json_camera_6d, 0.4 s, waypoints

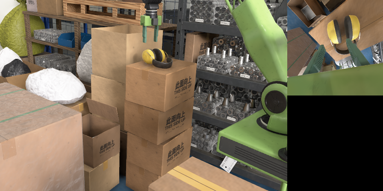R 36 -303 1677, -4 94 34, 82 -17 54, 64. Base. Camera 1258, 4 -94 -34
{"arm": {"position": [0.036, -0.303, 1.677], "rotation": [-0.565, -0.303, 0.767, 0.824, -0.167, 0.541], "gripper": 0.064}, "base": [0.000, 0.000, 0.000]}

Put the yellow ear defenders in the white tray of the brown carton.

{"arm": {"position": [0.036, -0.242, 1.698], "rotation": [-0.565, -0.302, 0.768, 0.824, -0.167, 0.541], "gripper": 0.064}, "base": [0.000, 0.000, 0.000]}
